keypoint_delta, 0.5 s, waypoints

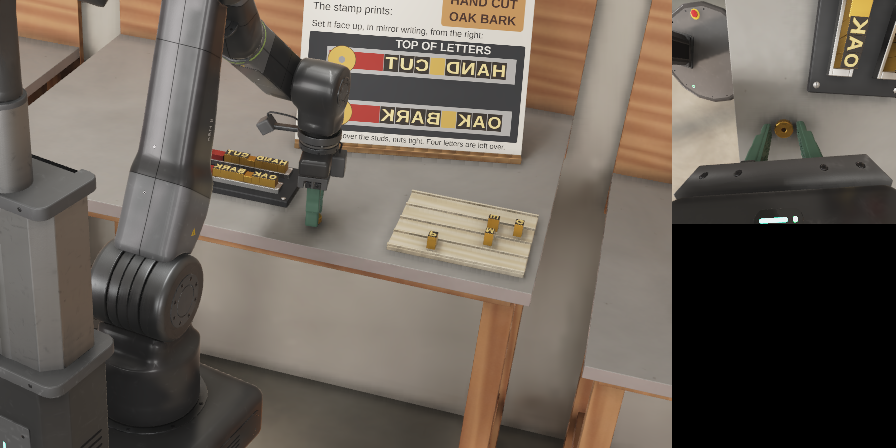R 31 929 1576, 0 100 1, 13 -1 99, 36. Camera 1800, 4 52 86, 100 -7 0

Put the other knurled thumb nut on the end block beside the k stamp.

R500504500501500515497501485
